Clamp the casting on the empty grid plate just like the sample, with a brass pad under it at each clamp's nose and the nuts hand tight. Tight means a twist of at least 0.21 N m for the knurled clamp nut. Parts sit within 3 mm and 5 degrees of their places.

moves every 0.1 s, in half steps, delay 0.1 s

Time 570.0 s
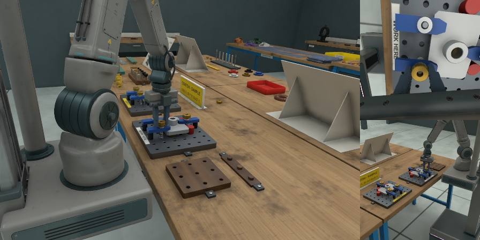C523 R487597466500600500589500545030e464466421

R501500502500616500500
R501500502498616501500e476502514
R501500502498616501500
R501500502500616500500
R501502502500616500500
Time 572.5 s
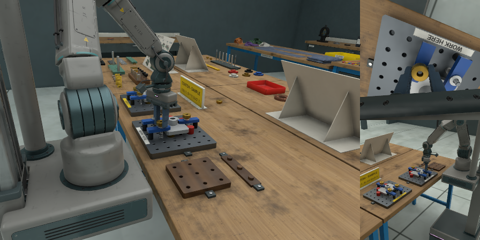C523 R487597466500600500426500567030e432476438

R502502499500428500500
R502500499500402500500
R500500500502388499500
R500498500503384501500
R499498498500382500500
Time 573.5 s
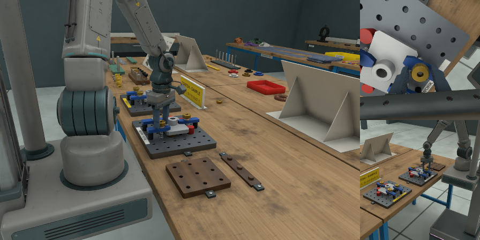C523 R487598466500600500455500411042e449468429

R500500500500382500500
R500498500500384500500
R500498500500384500500
R500500500500382500500
R502500499503382501500e517498490
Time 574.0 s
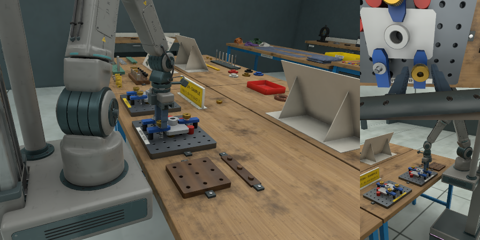C523 R487598466500600499557500418042e456467425

R500500500503382501500
R499500498500384500500
R499500498499384498500
R500500500500382500500
R500500500500382500500
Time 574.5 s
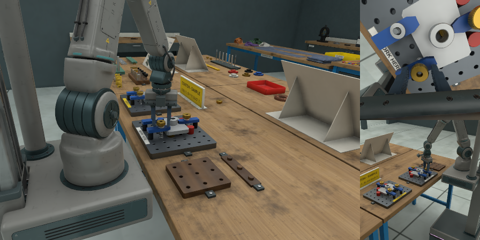C523 R487598466500600500597500522042e463466422

R502500499500382500500
R500498500502382499500
R500498500502386499500
R500500500500396500500
R500500500500416500460
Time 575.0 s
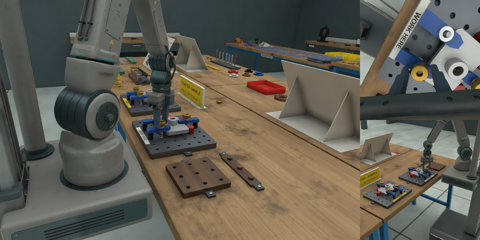C523 R487597466500600500539500592042e467466420

R500500500500482500460
R499500498500550500460
R500500500500592500500
R500500500500608500500e477500513
R500500500500614500460
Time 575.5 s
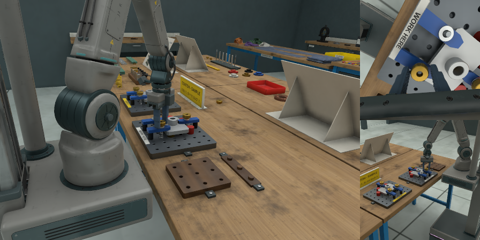C523 R487598466500600500557500582030e467466420

R501500502500616500500
R501500502500616500500
R501500502500616500500
R501500502500616500500
R501500502501616502500
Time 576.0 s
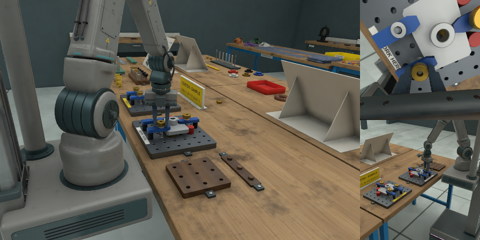C523 R487598466500600500600500491030e462466422

R501500502501616502500e476504514
R501500502498616501500
R501500502498616501500
R503500501500614500500
R503502501500614500500
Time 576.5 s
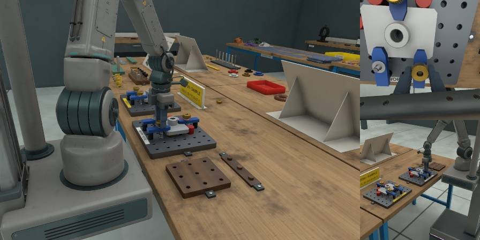C523 R487598466500600499532500405030e455467426

R503502501500616500500
R503502501500616500500
R503502501500616500500e467510519
R503502501498616501500
R502502499497614499500
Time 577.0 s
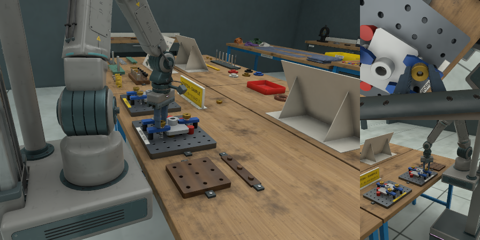C523 R487598466499600500441500419030e449468429

R502502499497604499500
R502502499499592498500
R502502499500578500500
R502502499500568500500
R500502500498564501500
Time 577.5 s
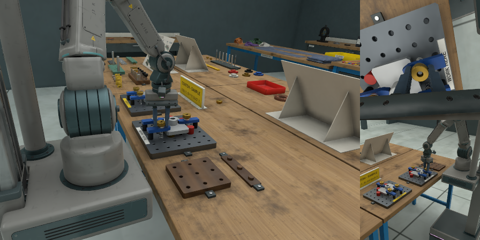C523 R487598466500600500401500489030e442471433

R500502500498562501500
R500502500498562501500
R502502499500562500500e472516519
R502502499500562500500
R500502500500560500500
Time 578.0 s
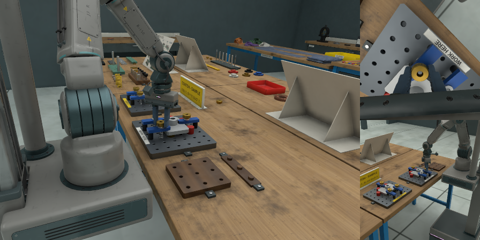C523 R487598466500600500409500542031e436473436

R500502500498538501500
hold
hold
R500502500500522500500
R500502500500542500500
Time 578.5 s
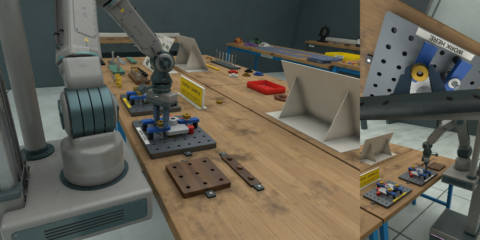C523 R487598466500600500422500562030e432476439

R500502500500550500500
R499502498499552503500e471524521
R499502498499556503500e453540534
R500502500500552500500e444548539
R500502500500532500500
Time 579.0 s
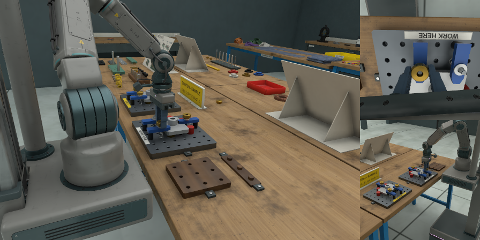C523 R487598466499600500457500590031e425481443

R500502500500512500500
hold
hold
R500502500500472500512
R500502500500442500500
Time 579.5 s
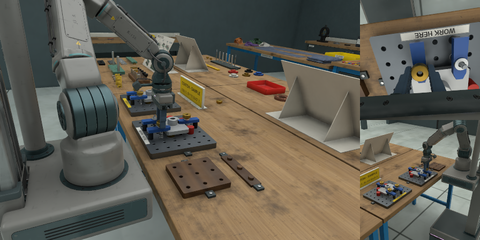C523 R487598466500600500464500593031e420485446

R500500500502420499500
R500498500502412499500e533472477
R501500497500408500500
R502500499500410500500
R500498500501418502500
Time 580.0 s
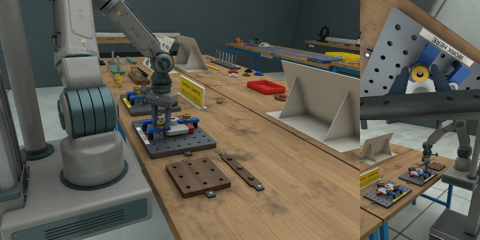C523 R487598466500600499410500544042e428479442

R500498500502432499460
R500500500502470499460
R500500500500510500466
R502500499498528501500
R502500499500534500500
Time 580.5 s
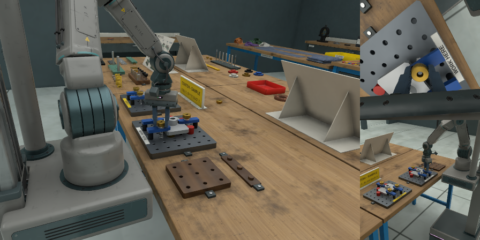C523 R487598466500600500401500515031e433475438

R502500499500544500500
R500500500500556500500e473520518
R501500502500562500500
R501502502500564500500
R502502499499564503500
